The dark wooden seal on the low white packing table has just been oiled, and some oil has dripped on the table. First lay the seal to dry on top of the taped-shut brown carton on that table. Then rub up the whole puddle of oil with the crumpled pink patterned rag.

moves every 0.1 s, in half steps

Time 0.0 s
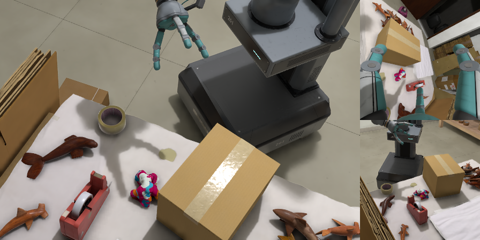C558 R516726445531536412421458455142t500418647i571541647m429541647e537638511

R500498500t500501500i499500500m501500500
R485506497504498501500t500512500i490494500m510494500
R463518493510494503500
R435532487518490506500t500510499i491495499m509495499
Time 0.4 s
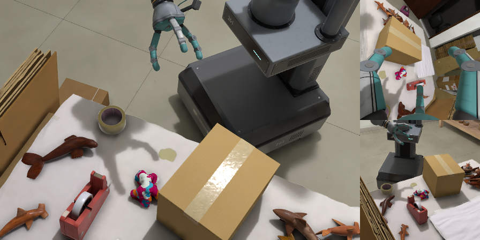C558 R513729444533539414423459451125t500429647i561535647m439535647e536639510

R411542483524488508500t500507499i491495499m509495499
R395550478529490511500t500506500i490495500m510495500
R386556477532492513500t500505500i490494500m510494500
R383558477534494515500t500506500i489494500m511494500
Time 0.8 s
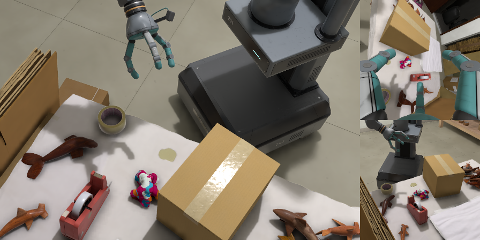C558 R495738441536555425429464440102t500437647i550529647m450529647e528647506

R382558476535498516500t500507500i490494500m510494500
R382558476536502519500t500508500i496497500m504497500
R383558474535506520500t500509500i497498500m503498500
R382558476534510522500t500509500i498499500
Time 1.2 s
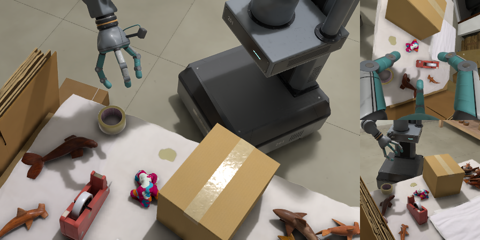C558 R474749437529573439432471433085t500448646i543525647m457525647e519659499

R383558474532512523500t500501500i493496499m507496499
R387556475530514524500t500511499i481489496m519489496
R390556477527516527500t500506500i494496500m506497500
R396552479523518526500t500501500i506504501m494504501
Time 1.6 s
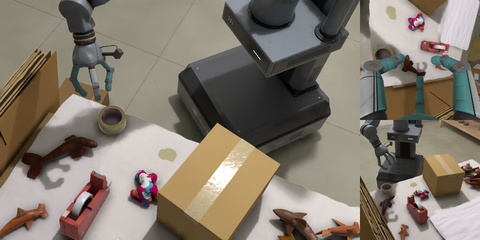C558 R454760433514586451431473433062t500456646i532518645m468518645e513673492

R404548480520518524500
R414544482516518522500
R423540484514516522500
R433534486510516520500
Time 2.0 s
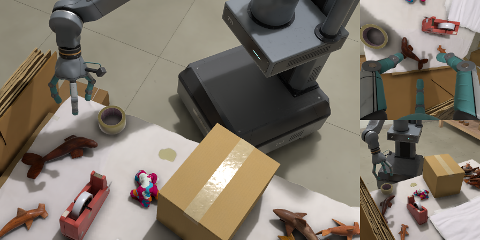C558 R438768430498591460428471437078t500453646i541524646m459524646e509688487

R444528489507514517500
R461520492505510514500
R479508495
hold
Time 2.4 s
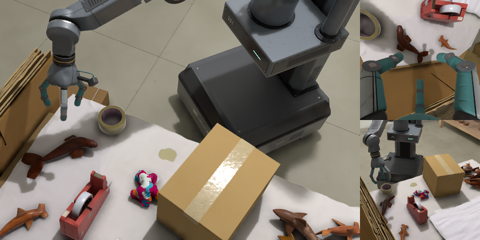C558 R431771428489592463427467440079t500453646i541524646m459524646e508696485

hold
R502498501
hold
hold
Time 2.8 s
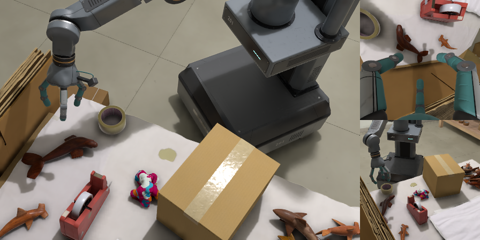C558 R431772428489592463427467440079t500453646i541524646m459524646e508696485

hold
R500496503
hold
hold
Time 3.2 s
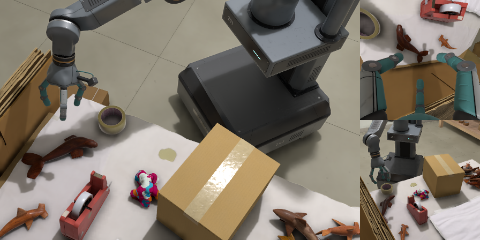C558 R431771429489592463427467440079t500453646i541524646m459524646e508696485

R502496501
hold
hold
R502498501
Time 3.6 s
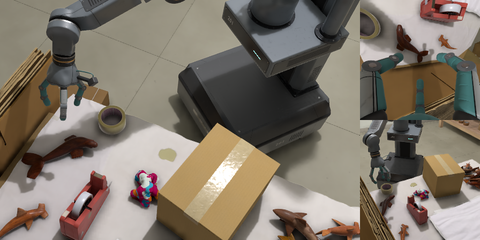C558 R431771429489592463427467440079t500453646i541524646m459524646e508696485

R502506501e503504500
R502518501e502516501
R502534501e503532500
R502546501e500544500
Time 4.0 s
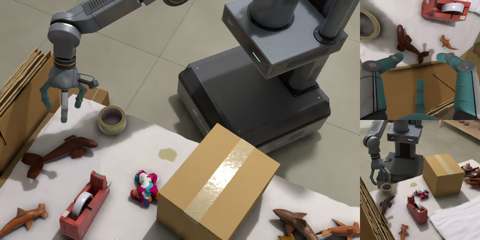C558 R431776429489592463427467440079t500453646i541524646m459524646e508698485

R500554500e500550500
R500542500e500542500
R500534500e503536500
R502530501e502532501
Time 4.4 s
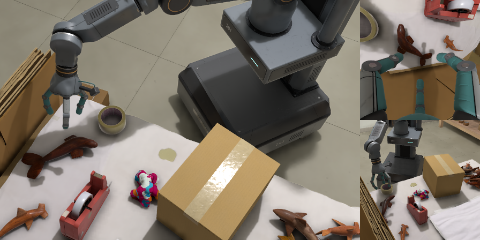C558 R431784429489592463427467440079t500453646i541524646m459524646e507706485

R502532501e502534501
R502532501e502534501
R500534503e502536501
R500538503e500540500
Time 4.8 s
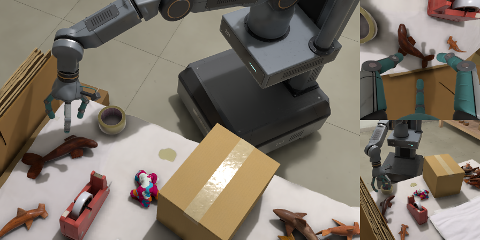C558 R431790429489592463427467440079t500453646i541524646m459524646e507712485

R500536500e502540501
R500534500e503538500
R500534500e503536500
R502532501e502534501
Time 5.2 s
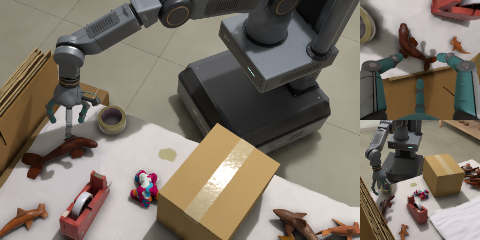C558 R431797429489592463427467440079t500453646i541524646m459524646e507719485

R502536501e502536501
R502534501e502536501
R500534500e503538500
R500532500e503536500
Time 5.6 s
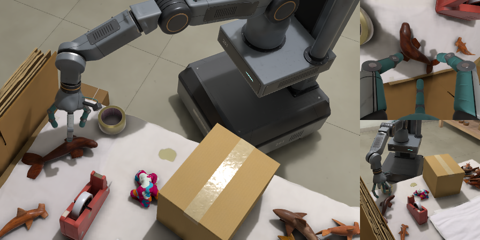C558 R431803429489592463427467440079t500453646i541524646m459524646e507726485

R500532500e503536500
R502530501e502532501
R502524501e502530501
Re502520501
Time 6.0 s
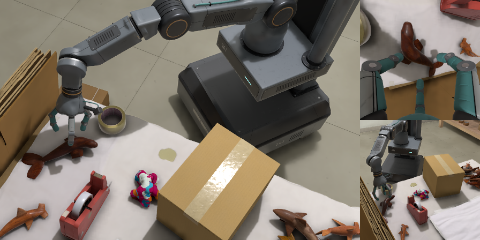C558 R431809429489592463427467440079t500453646i541524646m459524646e507732485

hold
hold
hold
hold
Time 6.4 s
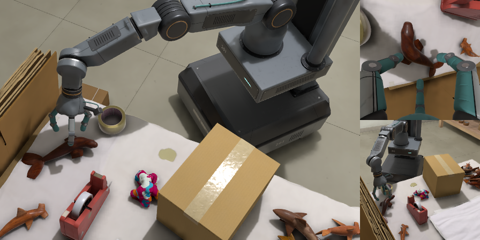C558 R431809429489592463427467440079t500453646i541524646m459524646e508733485

R498510499t500501500i500499500
R497522498499502502500t500508499i490494499m510494499
R497534498t500505500i496498500m504497500
R498534496t500510499i487493498m513492498
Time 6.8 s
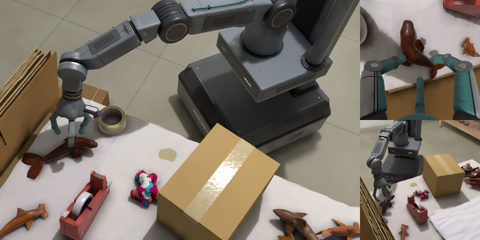C558 R431813428488592463426467441066t500458646i535521646m465520646e507735485

R498532496t500499501i502501501m498501501
R500532497m497502501
R498528499
R500526500
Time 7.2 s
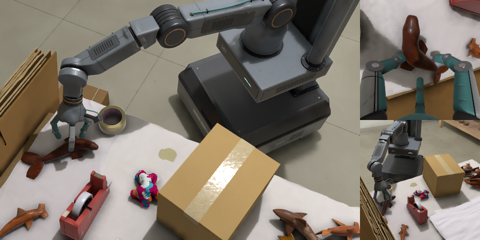C558 R430819428488592463426467441069t500457647i537521647m464521647e507740484

R500524500
R500520500
R500516500
R500514500
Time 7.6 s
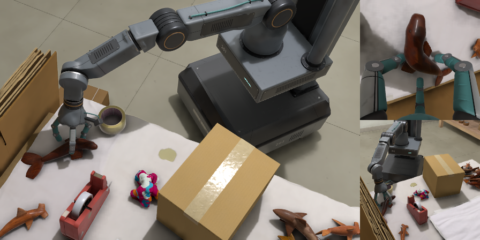C558 R430823428488592463426467441069t500457647i537521647m463521647e506743484

hold
hold
hold
Rt500506500i495497500m505497500
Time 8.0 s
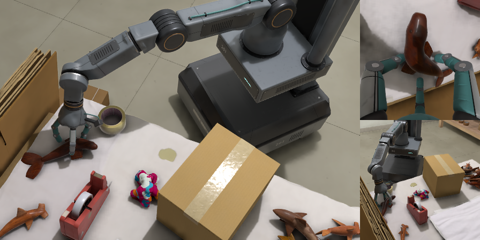C558 R430823427488592463426466441069t500457647i537521647m463521647e506744484

R502500501t500512500i489494500m511494500
Rt500513500i489494500m511494500
Rt500501499i499499499m501499499
Rt500503498i494496497m504498498
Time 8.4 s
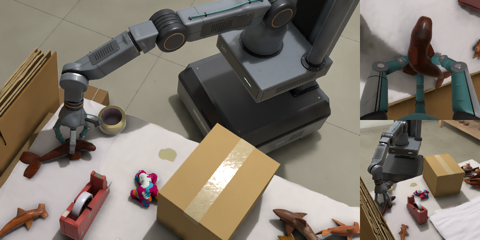C558 R430824427488592463426466441052t500466647i530518647m472516646e506744484

Rt500508496i487491494m510494495
Rt500512496i485491494m514492494
R499498502m510494496
R499500502t500514496i484489494m512494496
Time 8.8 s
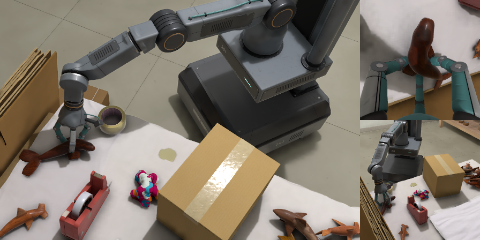C558 R430824427488592463427466441044t500468645i527517645m476512644e506744484

R502502501m512495496
R502504501
Ri484488494
hold
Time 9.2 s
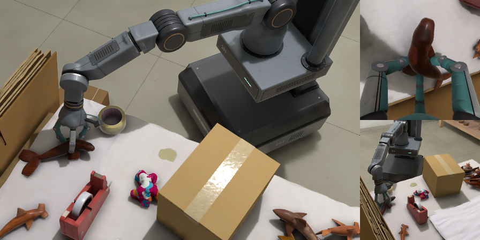C558 R430824428487592462427466441044t500469646i527517646m477513644e506745484

hold
R510486497
R520468492
R531442488
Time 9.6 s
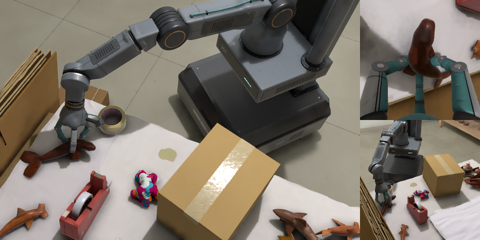C558 R432822427488592463427466441043t500469646i527517646m477511644e507741483

R539422484i485486493m512497495
R548404481
R558394478i484485493m512499496
R564388477500496500500
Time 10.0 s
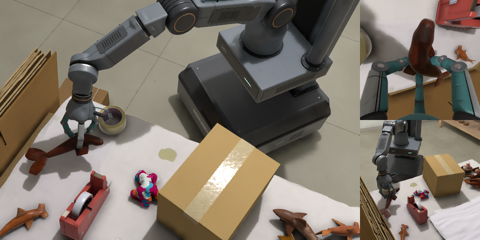C558 R440806423488592462427466441042t500469646i528517646m478511644e512723482

R568388478500494500500
R570388479500492500500
R574388480501490498500m511500496
R574390480501490498500
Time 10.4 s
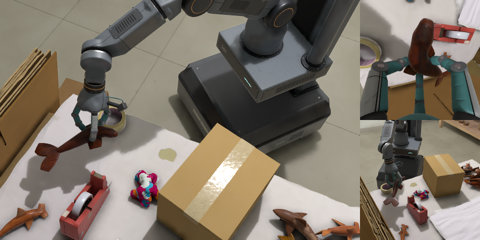C558 R453787419489592462430466438042t500470646i528517646m479511644e521704482

R577392479500490497500i484485492m511501496
R580396479498490499500
R586402476498490499500i485485493
R596412473500490500500
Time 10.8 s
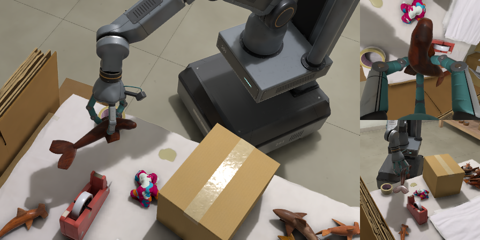C558 R467769415492592461433466434042t500470646i530516646m480512644e532690483

R604424472500490500500
R613438471500490500500
R617452471500490500500
R622466468501490498500
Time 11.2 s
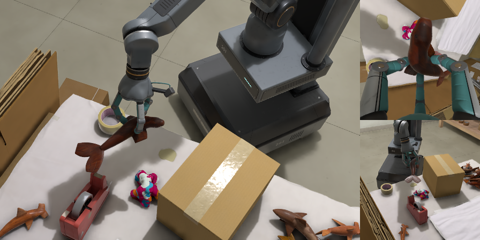C558 R487759410494592461437466430042t500470646i530516646m480512644e545679484

R624478469501488498500
R625488467500488497500i482486492m509500497
R625492467498490499500
R628494467498490499500
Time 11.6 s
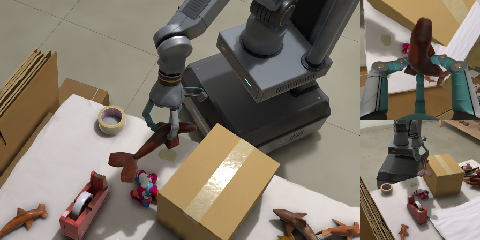C558 R509757404497592461442466426042t500470646i530516646m480512644e557672484

R628494467500490500500
R627496468500490500500m508501497
R624496469500490500500
R621496469498490499500
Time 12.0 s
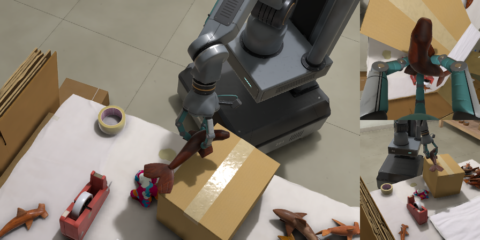C558 R531757398498592461446466423042t500470646i530516646m480512644e568668484

R613494471498490499500
R603498473500492497500
R594504476501492498500
R578516480t501511496m507501498
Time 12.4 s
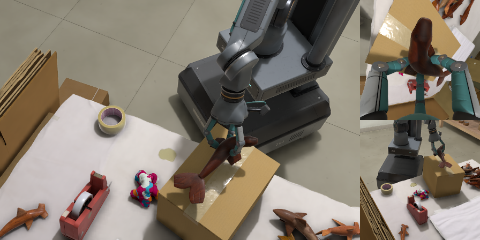C558 R549757393501592461450467420042t500470646i530516646m480512644e576666484

R563528484500496500500
R541538491
R524542495
R508540499
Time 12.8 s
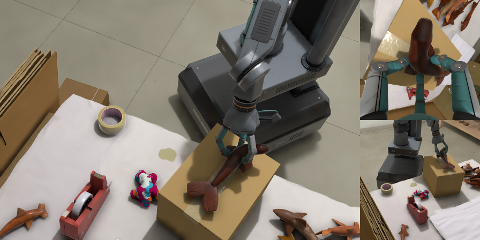C558 R556763391501592461451466419042t500470645i530516646m480512644e578667481

R502532501
R500520503
hold
hold
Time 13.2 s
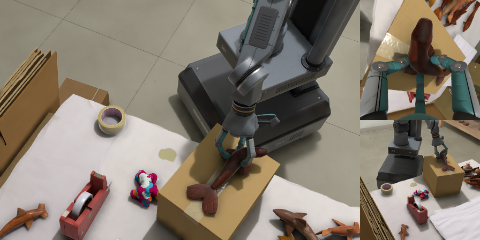C558 R556768391501592461451467419042t500470645i530516646m480512644e578668479

hold
hold
R499500502t501511497i482485492m508502498
R499504502498498499500
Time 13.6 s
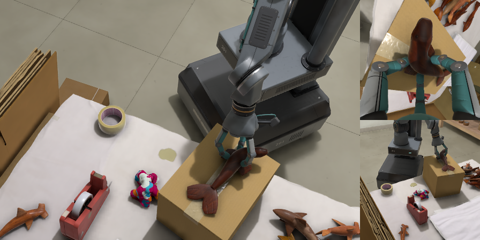C558 R556768391501592461451466419042t500470646i530516646m480512644e578668479

R499510502
R499510502
R499510502499500502500
R499510502
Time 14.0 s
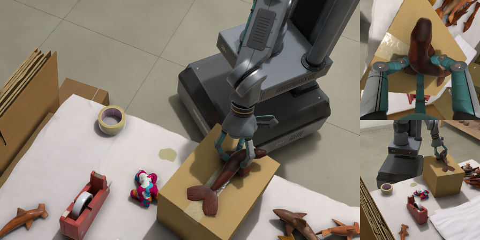C558 R556770391502592460452466419042t500470646i530516646m480512644e577669478

R502512501
R502512501
R499498502
R499496502
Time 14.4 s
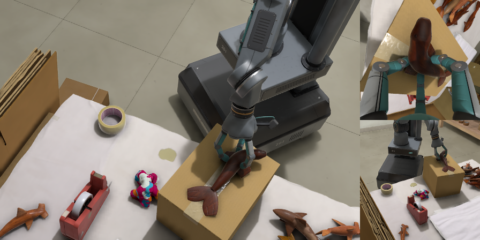C558 R556771391501592460452465420042t500470646i531516646m481513644e577669478

hold
hold
hold
hold
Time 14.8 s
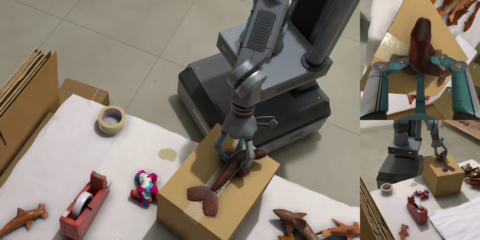C558 R556771391501592460452466419042t500470646i530516646m480513644e577669478

R500496503t501509497i484488494m505500499
Rt500504499i493495498m502500499
R500494503t500499500i501500500m499500500
R500492503t500497500i502501500m498502500
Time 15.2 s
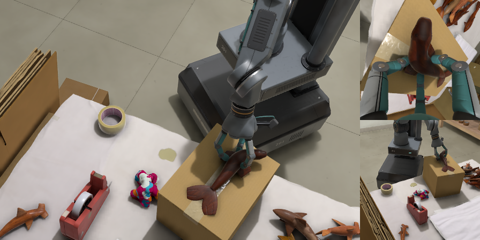C558 R556770391501592460452466419045t500469646i532517647m480513644e577669478

R499488504t500496500i504502500m496503501
R500484507t500492500i506504500m489506502
R499474512i503503500m489505502
R498460516i500501500m491504501
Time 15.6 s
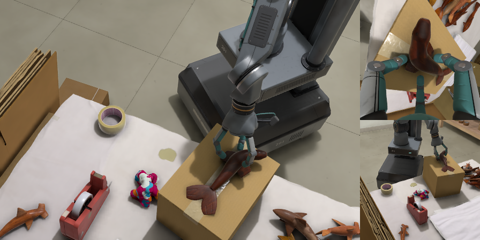C558 R556767393501592460452466419061t500461646i536520647m470518646e578668480

R498442523m495502501
R493426530m497501501
R470416535497502498500i499500500
R441416537494504495500
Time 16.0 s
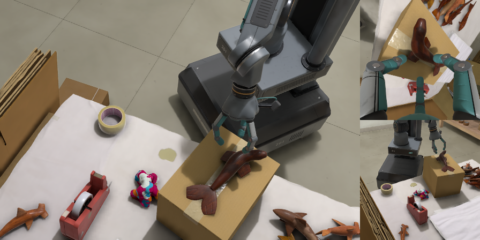C558 R553755398502591459451465420064t500460646i535520647m466520647e579664487

R407438529488506489500m499500500
R384462520485508487500
R370482512481510486500
R367490510479512485500
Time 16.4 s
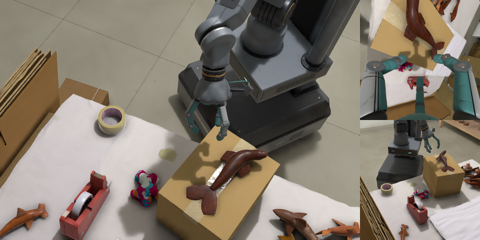C558 R534748401507587451444462426064t500460646i535520647m466520647e572664492

R365492509478512486500
R365496509478512486500
R366502507478512486500
R368516505479512485500
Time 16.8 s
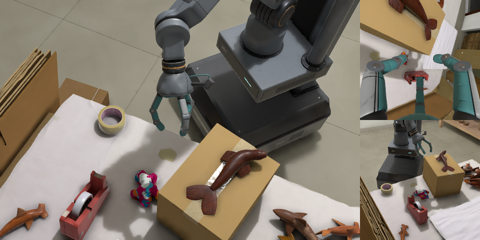C558 R511748401510579439436459435064t500460646i535520647m465520647e559669490

R378540498479510485500
R394566493478510486500
R425594485478512486500
R451614482478512486500
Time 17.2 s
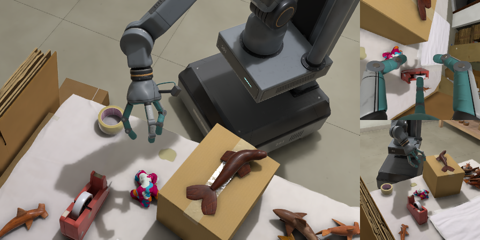C558 R494760399513569429428458445064t500460646i535520647m465520647e543679487

R476624478479512485500
R491626479479512485500
R499620477479512488500
R504612481483510490500
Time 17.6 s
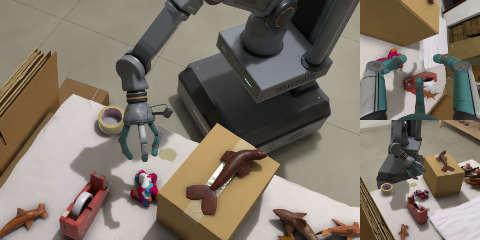C558 R491782395514559420421458455064t500460646i535520647m465520647e532692481

R505600484486508492500
R507590487
R507580490497502498500
R507570493
